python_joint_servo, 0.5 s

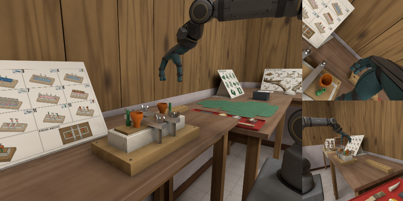R joints 30 -15 43 99 -5 57 25, 441 115 205, 1 -1 -100, 99 -14 1, 64, tips 13 1 105, 20 78 106, 5 78 105. Torso joints 416. Base. Camera 90 598 238, 66 -72 -18, -74 -67 -1
arm.servo_j([0.519, -0.266, 0.754, 1.727, -0.084, 1.002, 0.435])
arm.gripper.move(0.064)
arm.move_thumb(0.013, 0.001, 0.105)
arm.move_index(0.020, 0.078, 0.106)
arm.move_middle(0.005, 0.078, 0.105)
torso.move(0.416)
base.move(0.000, 0.000, 0.000)

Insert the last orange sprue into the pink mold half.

arm.servo_j([0.406, -0.415, 0.420, 1.828, 0.163, 1.048, 0.003])
arm.gripper.move(0.065)
arm.move_thumb(0.013, 0.000, 0.105)
arm.move_middle(0.005, 0.079, 0.105)
